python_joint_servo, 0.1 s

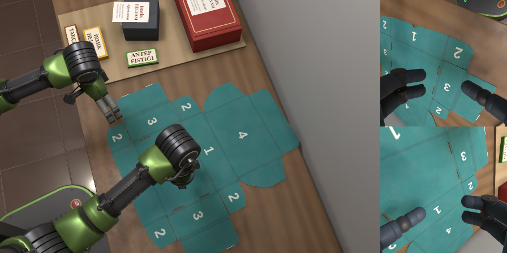R joints -12 13 89 -9 -106 -61, 555 -80 137, 17 47 -87, 30 81 50, 45, tips 0 -31 129, 12 30 131, -12 30 131. L joints -10 -3 106 -12 -106 -75, 444 119 125, 7 -46 -88, -12 88 -47, 45, tips 0 31 129, 12 -30 131, -12 -30 131. Torso joints 800. Base. Camera 433 -381 1208, 16 31 -94, 89 -46 0
right.servo_j([-0.202, 0.226, 1.547, -0.157, -1.858, -1.056])
right.gripper.move(0.045)
right.move_thumb(0.000, -0.031, 0.129)
right.move_index(0.012, 0.030, 0.131)
right.move_middle(-0.012, 0.030, 0.131)
left.servo_j([-0.167, -0.050, 1.848, -0.211, -1.854, -1.316])
left.gripper.move(0.045)
left.move_thumb(0.000, 0.031, 0.129)
left.move_index(0.012, -0.030, 0.131)
left.move_middle(-0.012, -0.030, 0.131)
torso.move(0.800)
base.move(0.000, 0.000, 0.000)

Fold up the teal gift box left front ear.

right.servo_j([-0.203, 0.225, 1.536, -0.156, -1.845, -1.052])
right.move_index(0.012, 0.031, 0.131)
right.move_middle(-0.012, 0.031, 0.131)
left.servo_j([-0.166, -0.052, 1.837, -0.210, -1.840, -1.315])
left.move_index(0.012, -0.031, 0.130)
left.move_middle(-0.012, -0.031, 0.130)
torso.move(0.775)
